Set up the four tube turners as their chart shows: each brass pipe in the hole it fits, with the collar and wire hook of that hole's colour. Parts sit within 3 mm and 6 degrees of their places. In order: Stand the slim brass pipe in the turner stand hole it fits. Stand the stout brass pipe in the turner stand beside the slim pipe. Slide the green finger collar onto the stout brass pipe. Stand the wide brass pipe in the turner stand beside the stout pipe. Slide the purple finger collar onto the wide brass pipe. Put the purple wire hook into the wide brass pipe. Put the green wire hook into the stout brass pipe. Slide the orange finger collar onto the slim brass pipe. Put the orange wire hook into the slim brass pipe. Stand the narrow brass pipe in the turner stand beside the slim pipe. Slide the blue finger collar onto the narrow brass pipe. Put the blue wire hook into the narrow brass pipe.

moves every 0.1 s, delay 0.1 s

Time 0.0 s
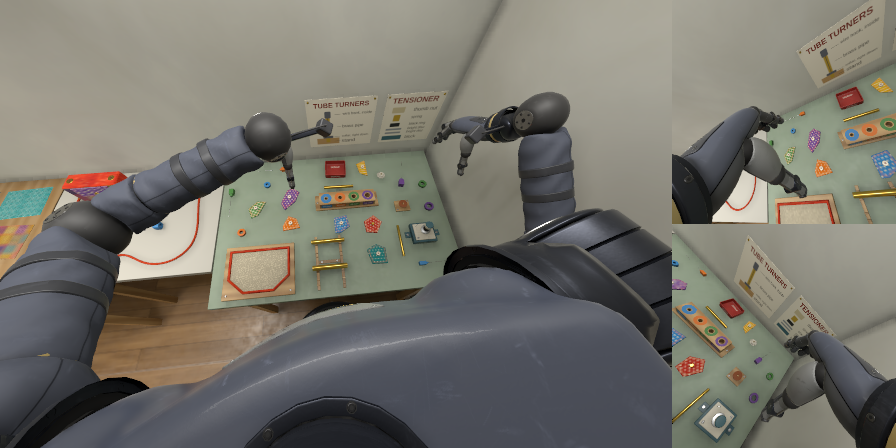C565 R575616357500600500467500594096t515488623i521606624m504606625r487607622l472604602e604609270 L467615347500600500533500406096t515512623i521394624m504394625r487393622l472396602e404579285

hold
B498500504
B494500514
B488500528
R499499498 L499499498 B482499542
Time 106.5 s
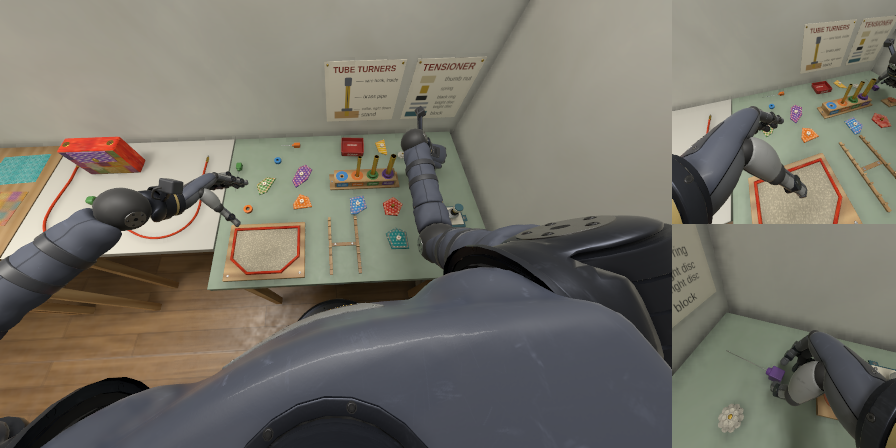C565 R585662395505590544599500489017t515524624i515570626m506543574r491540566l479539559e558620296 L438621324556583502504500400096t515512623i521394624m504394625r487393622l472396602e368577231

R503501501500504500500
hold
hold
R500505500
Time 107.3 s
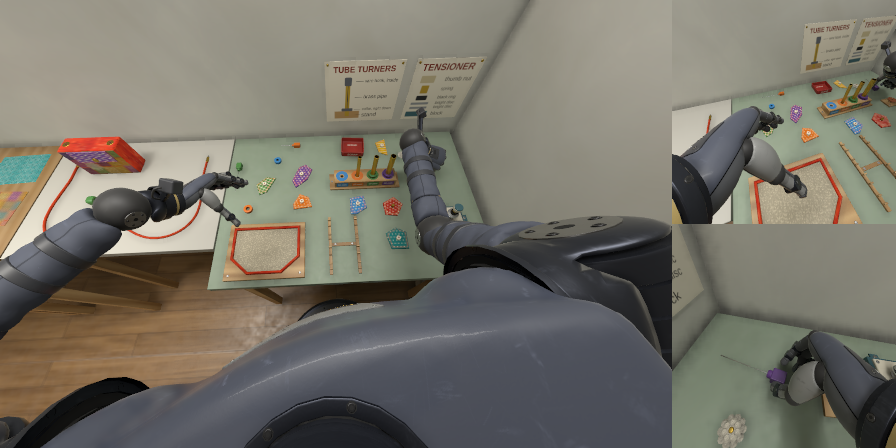C565 R586666396508590543598500483017t515524624i515570626m506543574r491540566l479539559e557618299 L438621324556583502504500400096t515512623i521394624m504394625r487393622l472396602e368577231

R500508500
R500504500
hold
hold
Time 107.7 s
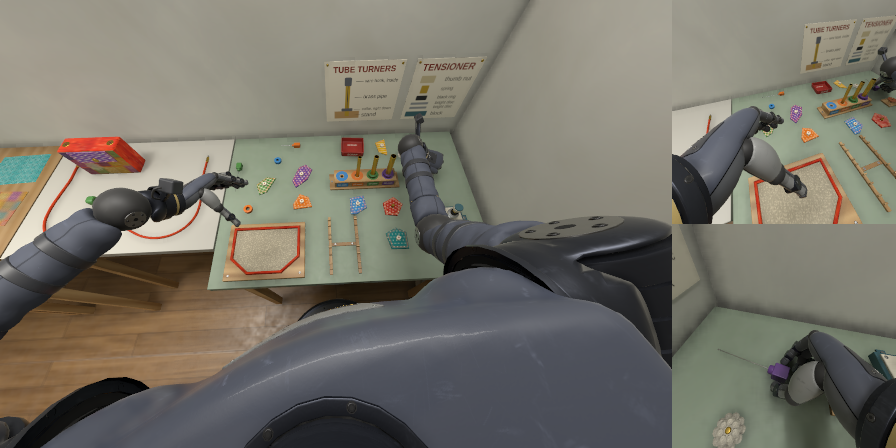C565 R586670396508590543598500483017t515524624i515570626m506543574r491540566l479539559e557618300 L438621324556583502504500400096t515512623i521394624m504394625r487393622l472396602e368577231

Rt500504500i500495500
Rt500505500i500494500
Rt500505500i500494500
Rt499505500i500494500
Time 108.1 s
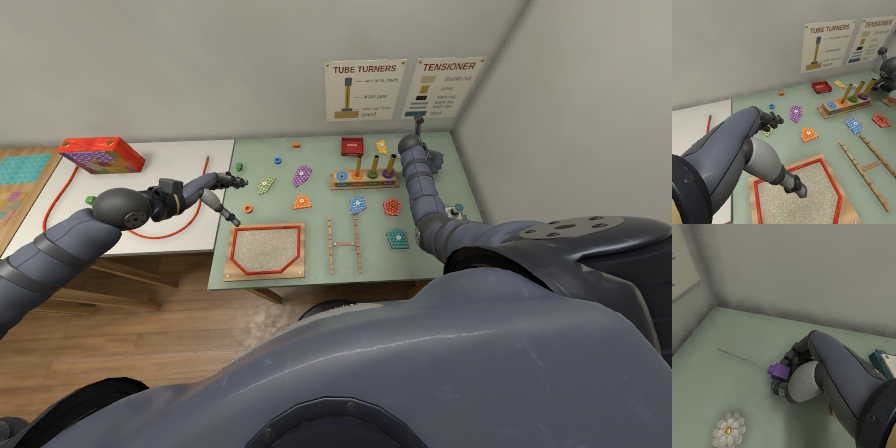C565 R586670396508590543598500483012t515528624i515565626m506543574r491540566l479539559e557618300 L438621324556583502504500400096t515512623i521394624m504394625r487393622l472396602e368577231

Rt500504500i501494500
Rt500502499i501496499
Rt501507498i501492497m500500498r499500498l500500499
Rt501511497i501489496m500500497r499500497l501500497
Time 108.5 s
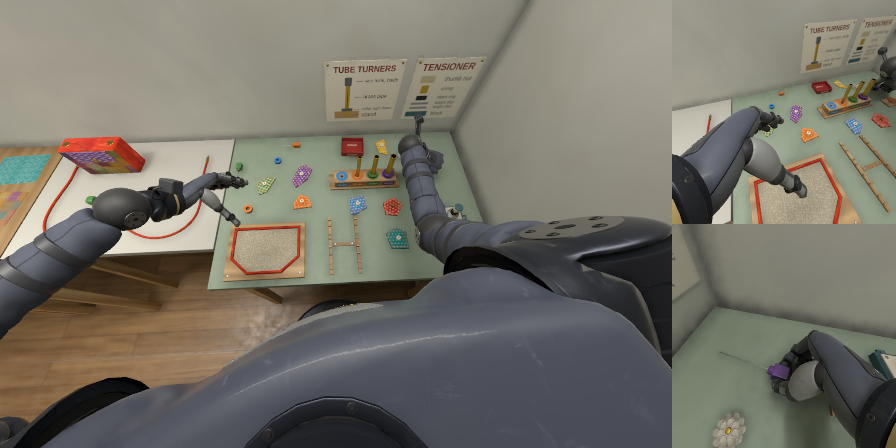C565 R586670396508590543598500483009t515529625i516562626m506544574r491540566l479539559e557618300 L438621324556583502504500400096t515512623i521394624m504394625r487393622l472396602e368577231

R500499500t501512496
R500497500t501513497i502489497m500500497r500500497l501501497
R500494500m500500497r500500497
R500489500t501512497m500500497l501501498
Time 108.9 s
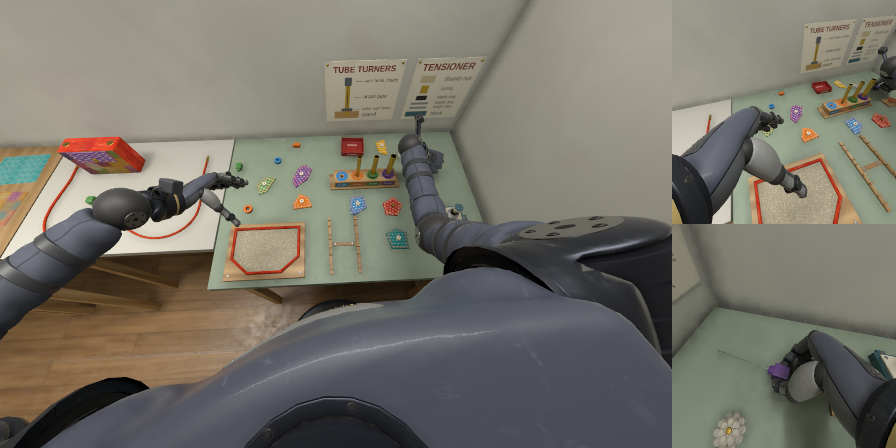C565 R586670396508590543598500483008t515530624i515562626m507544571r490540562l479540556e557618300 L438621324556583502504500400096t515512623i521394624m504394625r487393622l472396602e368577231

R500484500m500500497r500501497l500500498
R500484499
R500487499m500500497r500501497l500500498
R500493500
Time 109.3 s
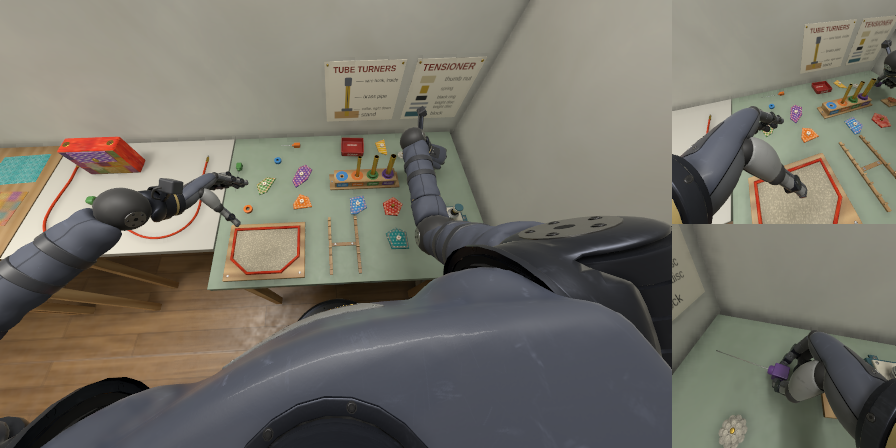C565 R586663396508590543598500483008t515530624i516562626m507544567r490541559l479540554e557618299 L438621324556583502504500400096t515512623i521394624m504394625r487393622l472396602e368577231

Rm500500497r500501498l500501498
R500500500
hold
Rm500501498r500501499l500501499
R500498499499499499500
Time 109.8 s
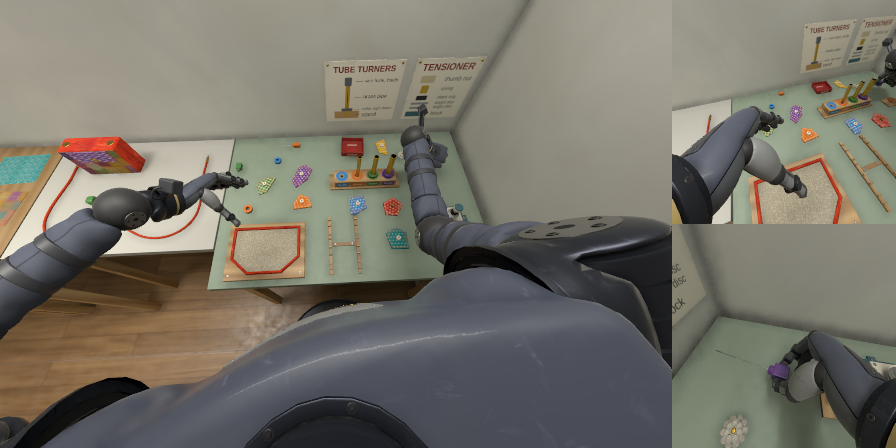C565 R586662396508590543598500483008t515530624i516562626m507544564r490542557l478541551e557618299 L438621324556583502504500400096t515512623i521394624m504394625r487393622l472396602e368577231

R499495500497498498500
R498490500496496496500
R497486500494494495500
R497483500492492493500
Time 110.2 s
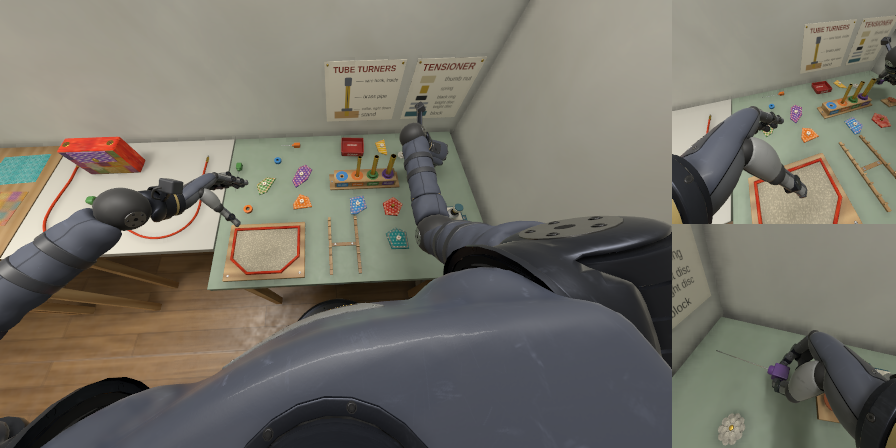C565 R586659396510591539599495487009t515530624i516562626m507545563r490543556l478542551e557618299 L438621324556583502504500400096t515512623i521394624m504394625r487393622l472396602e368577231

R497480501491490491500
R496478500490489491500e509497504
R495477500489488491500
R495477500488488490500
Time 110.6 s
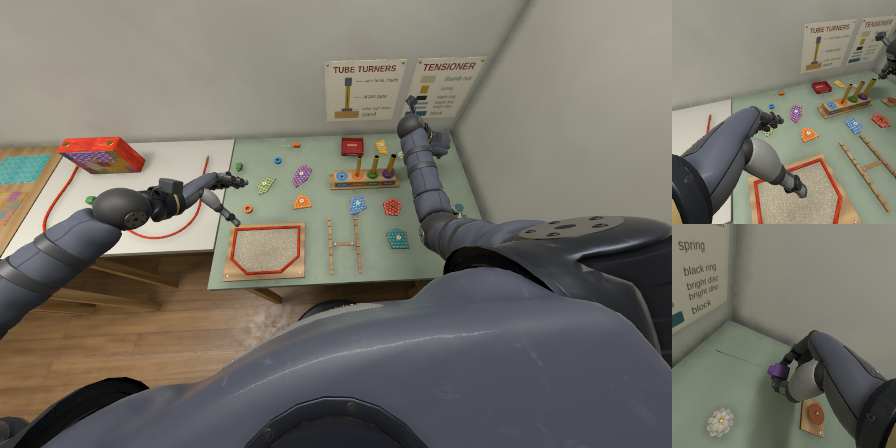C565 R584651396517595528598482504009t515530624i516562626m507545563r490543556l478542551e560617300 L438621324556583502504500400096t515512623i521394624m504394625r487393622l472396602e368577231

R495477500488488490500
R496477500489489490500t502512497
R496478499489489490500
R495478499489488490500
